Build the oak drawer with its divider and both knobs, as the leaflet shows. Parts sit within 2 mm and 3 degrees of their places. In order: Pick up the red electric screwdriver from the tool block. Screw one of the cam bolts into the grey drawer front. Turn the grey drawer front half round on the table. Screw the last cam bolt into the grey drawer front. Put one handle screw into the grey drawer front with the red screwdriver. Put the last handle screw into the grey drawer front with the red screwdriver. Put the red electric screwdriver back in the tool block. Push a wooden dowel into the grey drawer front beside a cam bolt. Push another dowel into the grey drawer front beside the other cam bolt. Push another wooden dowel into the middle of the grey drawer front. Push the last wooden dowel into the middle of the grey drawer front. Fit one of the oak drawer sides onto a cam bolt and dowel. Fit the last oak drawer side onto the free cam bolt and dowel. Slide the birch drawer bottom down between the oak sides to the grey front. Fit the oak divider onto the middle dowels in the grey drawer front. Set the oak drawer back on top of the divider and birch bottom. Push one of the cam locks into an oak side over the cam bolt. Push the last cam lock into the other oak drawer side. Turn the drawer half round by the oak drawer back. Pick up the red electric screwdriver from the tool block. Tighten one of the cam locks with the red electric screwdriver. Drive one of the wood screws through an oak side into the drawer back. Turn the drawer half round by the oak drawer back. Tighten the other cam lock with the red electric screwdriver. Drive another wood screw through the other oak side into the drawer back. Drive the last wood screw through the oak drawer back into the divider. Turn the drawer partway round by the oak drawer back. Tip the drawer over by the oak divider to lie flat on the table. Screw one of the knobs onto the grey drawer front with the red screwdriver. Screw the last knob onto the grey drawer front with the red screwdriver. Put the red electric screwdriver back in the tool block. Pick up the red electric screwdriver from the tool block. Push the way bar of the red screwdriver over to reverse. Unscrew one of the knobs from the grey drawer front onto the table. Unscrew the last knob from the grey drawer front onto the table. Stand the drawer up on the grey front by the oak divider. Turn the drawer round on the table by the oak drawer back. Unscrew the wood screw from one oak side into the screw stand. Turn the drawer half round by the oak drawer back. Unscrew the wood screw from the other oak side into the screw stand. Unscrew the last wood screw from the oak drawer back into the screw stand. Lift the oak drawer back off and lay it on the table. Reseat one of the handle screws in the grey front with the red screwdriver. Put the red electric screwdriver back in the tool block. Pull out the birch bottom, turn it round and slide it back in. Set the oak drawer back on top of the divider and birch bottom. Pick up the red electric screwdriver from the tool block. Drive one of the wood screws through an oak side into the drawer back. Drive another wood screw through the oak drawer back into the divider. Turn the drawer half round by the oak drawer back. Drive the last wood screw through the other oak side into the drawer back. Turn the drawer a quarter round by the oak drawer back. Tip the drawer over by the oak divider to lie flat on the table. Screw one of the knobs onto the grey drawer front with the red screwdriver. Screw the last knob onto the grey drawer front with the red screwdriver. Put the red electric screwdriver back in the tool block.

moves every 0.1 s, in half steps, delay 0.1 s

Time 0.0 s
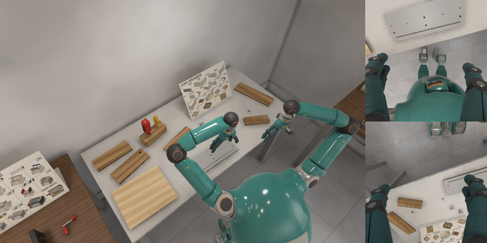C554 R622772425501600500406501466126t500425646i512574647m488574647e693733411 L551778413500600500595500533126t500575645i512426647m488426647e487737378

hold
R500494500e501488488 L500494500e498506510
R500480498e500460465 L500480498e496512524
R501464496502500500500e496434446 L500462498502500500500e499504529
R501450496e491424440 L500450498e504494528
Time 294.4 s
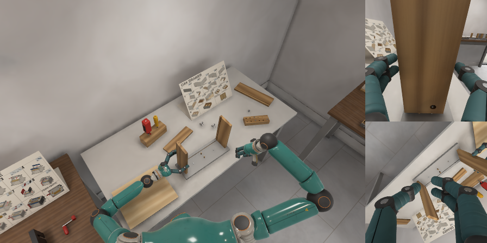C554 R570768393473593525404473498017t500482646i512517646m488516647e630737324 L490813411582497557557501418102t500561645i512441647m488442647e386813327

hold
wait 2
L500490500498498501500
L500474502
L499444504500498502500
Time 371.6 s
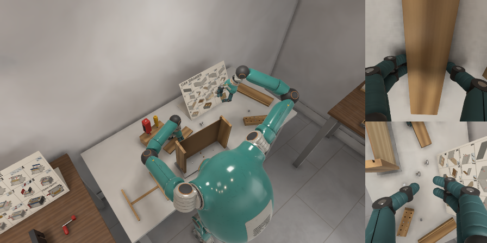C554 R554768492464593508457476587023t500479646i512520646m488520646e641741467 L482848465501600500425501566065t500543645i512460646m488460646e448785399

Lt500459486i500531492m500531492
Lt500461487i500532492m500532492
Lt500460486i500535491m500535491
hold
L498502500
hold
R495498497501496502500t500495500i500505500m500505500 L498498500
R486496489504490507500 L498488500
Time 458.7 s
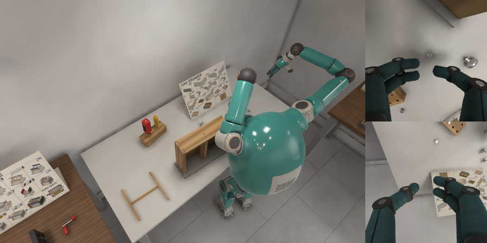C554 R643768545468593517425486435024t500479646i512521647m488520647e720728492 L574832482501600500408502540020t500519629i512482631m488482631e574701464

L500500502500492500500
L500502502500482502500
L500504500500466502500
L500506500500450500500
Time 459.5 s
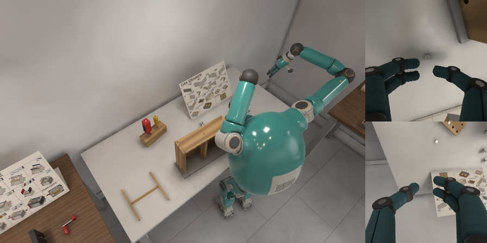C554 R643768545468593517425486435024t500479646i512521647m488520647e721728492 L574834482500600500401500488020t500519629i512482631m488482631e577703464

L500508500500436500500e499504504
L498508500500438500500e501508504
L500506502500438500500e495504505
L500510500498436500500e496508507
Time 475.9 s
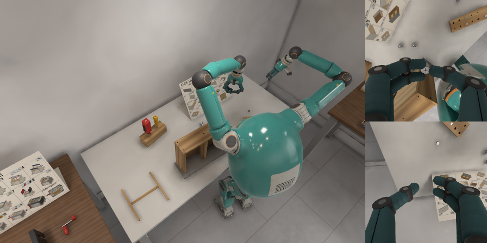C554 R643774545468593517425486435024t500479646i512521647m488520647e721736494 L571765500499600500594501465004t500513630i512492630m488492630e517693451

hold
hold
hold
Lt500497499i500502500m500502499
hold
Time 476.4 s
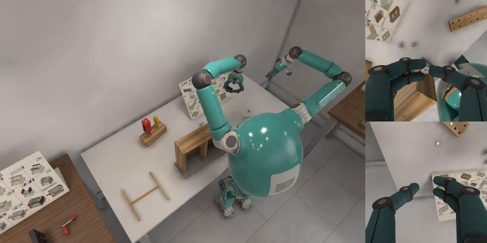C554 R643774545468593517425486435024t500479646i512521647m488520647e721736494 L571764500499600500594501465004t500513630i512492630m488492630e517693451

B497504500
B493512500
B490519499
B486525499
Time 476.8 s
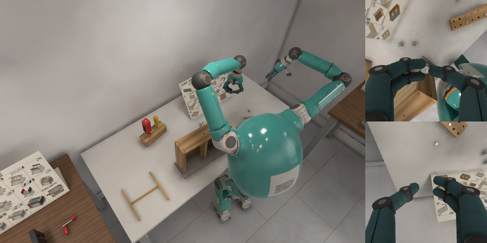C554 R641774543468593517425486435024t500479646i512521647m488520647e719736492 L569764498498600500594501465004t500513630i512492631m488491630e515693449

B483530499
B482532499
B482533499
B482531499
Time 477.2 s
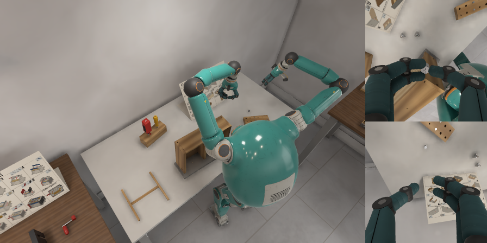C554 R632774531468593517425486435024t500479646i512521647m488520647e711736480 L560764486499600500594501465004t500513630i512492631m488491630e507693438

B484528499
B487523499
B491517500
B495509500
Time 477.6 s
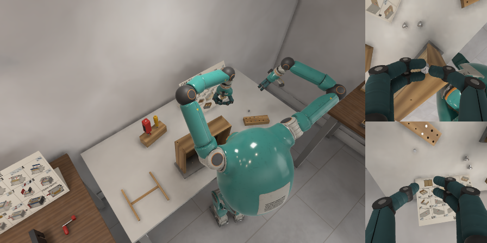C554 R624774520468593517425486435024t500479646i512521647m488520647e703736469 L552764475499600501594501465004t500513630i512492631m488491630e498693427

hold
hold
L496498501496492499500 B500500500
L485492494493482496500
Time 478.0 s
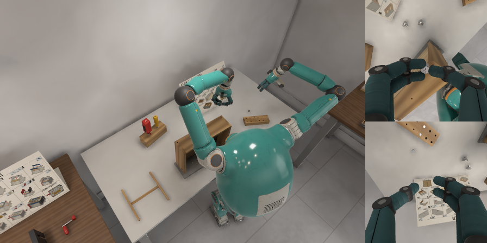C554 R623774519468593517425486435024t500479646i512521647m488520647e701736467 L551764475499600500594501465004t500513630i512492631m488491630e497693425

L468486488487468493500
L458482486482456490500
L454480487478448489500
L450478486474444488500e466506478
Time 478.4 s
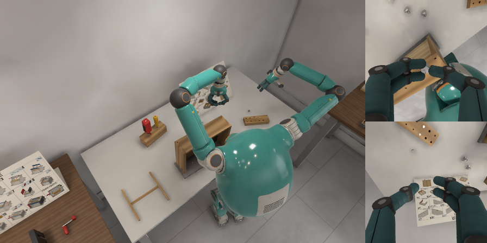C554 R623774519468593517425486435024t500479646i512521647m488520647e701736467 L544761472506599490599493491004t500513630i512492631m488491630e492694423

L448478484474442490500
L451480480473444492500
L454482479471446491500
L452482478469446493500e459522482
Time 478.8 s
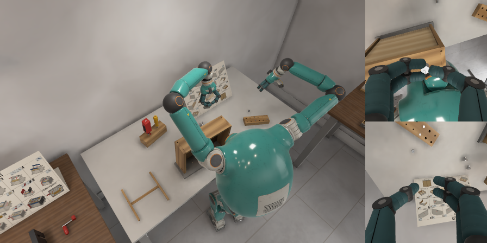C554 R623774519468593517425486435024t500479646i512521647m488520647e701736467 L534756468521595477593488535004t500513630i512492631m488491630e484695418

L454482477468446495500e459522480
L455484475468448495500e465516475
L455484475468448497500e471510473
L457486473466448496500e467518474
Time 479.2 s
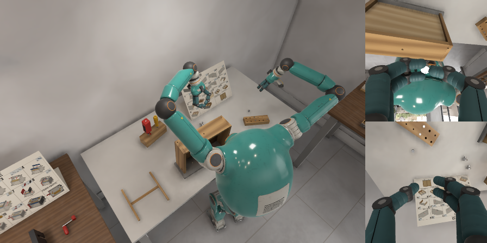C554 R623774519468593517425486435024t500479646i512521647m488520647e701736467 L524752463537587467571496570004t500513630i512492631m488491630e476699413

L459486472464450498500e463524473
L457488472462452497500
L460490470460452497500e466524469
L460492468459450499500e463530465
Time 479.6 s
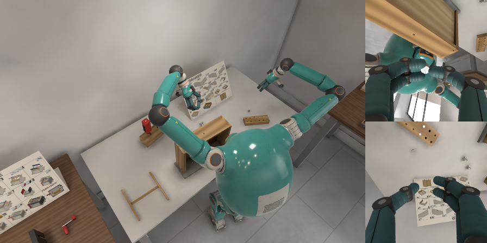C554 R623774519468593517425486435024t500479646i512521647m488520647e701736467 L515749456553576462540517590004t500513630i512492631m488491630e468704407

L460492468459452499500
L461494466457454498500e465532457
L461494464455454498500
L463500465455456498500e470532454
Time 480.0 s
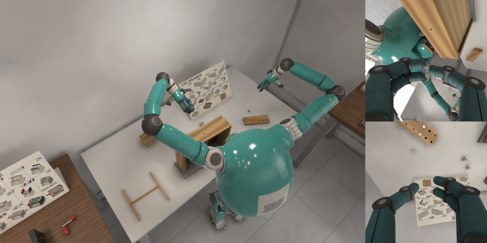C554 R623774519468593517425486435024t500479646i512521647m488520647e701736467 L507747449568563462508545589004t500513630i512492631m488491630e461710398

L463502465453456497500t500497498m500502500e470538452
L465500465455458498500e477530447
L465502463453460497500e480532446
L466502461451460497500e481536442
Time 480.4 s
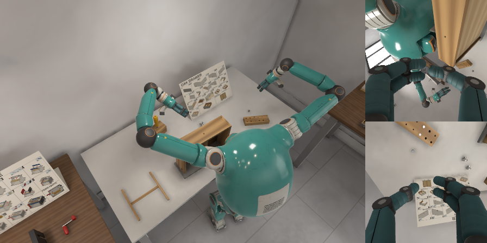C554 R623774519468593517425486435024t500479646i512521647m488520647e701736467 L499747442581549468483572567004t500512630i512492631m488491631e455717387

L465506463449460496500e483538441
L467508464452462495500e488538438
L468510462450462494500e490542436
L468510460450462494500
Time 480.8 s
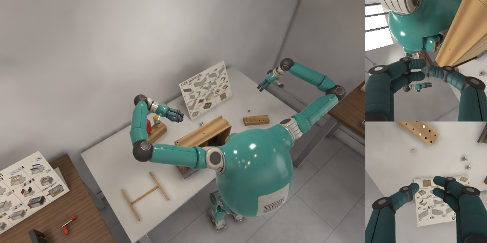C554 R623774519468593517425486435024t500479646i512521647m488520647e701736467 L492748434591536478471591530004t500512629i512492631m488491631e451725375

L468510460450464494500
L470514460450466492500
L470516460449466490500
L471516458447466490500
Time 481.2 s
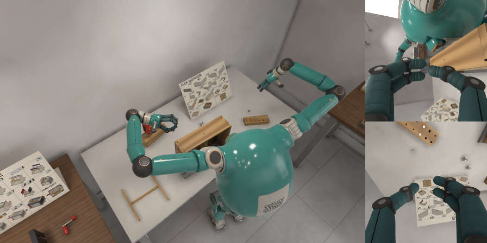C554 R623774519468593517425486435024t500479646i512521647m488520647e701736467 L486750426596525492474596487004t500512629i512492631m488491631e451734360

L471518458447466490500
L473518459449466488500e521540435
L475518459450466486500e525538436
L475520459448468486500e528532441
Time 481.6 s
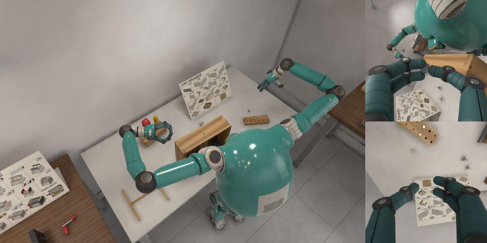C554 R623774519468593517425486435024t500479646i512521647m488520647e701736467 L480753418598517507488586451004t500512629i512492631m488491631e454742346

L475520459448468486500
L475522459448468484500
L477520460451468482500e538484451
L477520460449468480500e541462458
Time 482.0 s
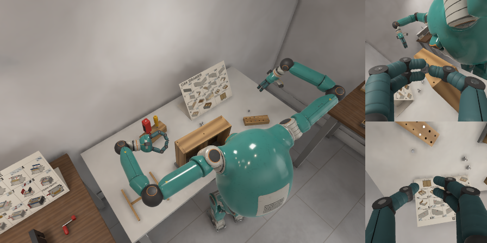C554 R623774519468593517425486435024t500479646i512521647m488520647e701736467 L474758409595512528516558420004t500512629i512492631m488491631e461747333

L479520460451468480500i500501499m500503498e543442467
L480520462453468481500e540436479
L482522463456468479500e536436488
L483532467459472480500e526440502
